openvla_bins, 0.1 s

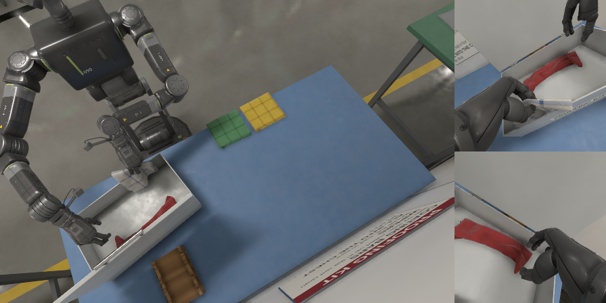R -476 299 978, 17 29 94, 64 69 -32, 48, tips 15 16 124, 23 78 125, 6 78 125, -10 40 66, -21 39 59. L -395 76 1076, -7 48 87, -65 -69 33, 0, tips 15 -42 123, 25 -54 125, 6 -55 124, -10 -43 56, -22 -42 51. Base. Camera 2019, -6 -38 -92

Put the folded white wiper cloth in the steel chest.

128 128 128 128 128 128 127 128 128 128 128 128 128 128 128 128 128 128 128 128 128 128 129 129 130 128 128 128 0 128 128 128 128 128 128 128 128 128 128 128 128 128 128 128 128 128 128
